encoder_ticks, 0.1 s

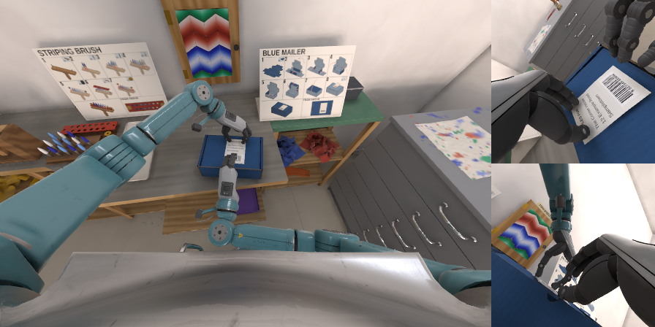R joints 23 -1 -83 81 -82 -90 97, 419 50 110, 89 -10 -44, 43 -8 90, 28, tips 14 25 125, 21 67 126, 5 67 126. L joints 61 13 -54 60 79 -72 -63, 539 37 92, 7 0 -100, 5 100 0, 39, tips 14 -20 124, 21 -74 125, 4 -74 126. Torso joints 378. Base. Head 0 57. Camera 113 0 581, 54 0 -84, 0 -100 0
2313,2039,1098,2973,1115,1027,3156,28,14,25,125,21,67,126,5,67,126,2739,2192,1434,2730,2944,1230,1328,39,14,-20,124,21,-74,125,4,-74,126,378,0,0,2048,2049,2699

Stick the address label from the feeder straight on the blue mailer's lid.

2310,2040,1097,2984,1113,1025,3147,27,15,26,125,21,67,126,5,67,126,2735,2189,1434,2715,2945,1235,1311,40,12,-18,124,21,-73,125,4,-74,126,378,0,0,2048,2050,2699
